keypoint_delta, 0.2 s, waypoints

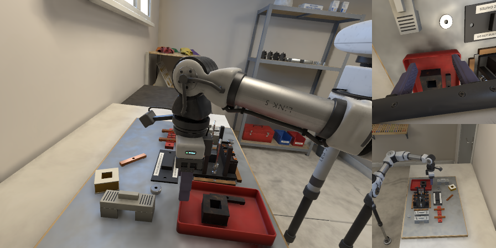R 23 271 334, 0 100 0, -4 0 100, 66. Base. Camera 364, 4 38 93, 99 -10 0

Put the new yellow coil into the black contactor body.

R447497515506500500488500498
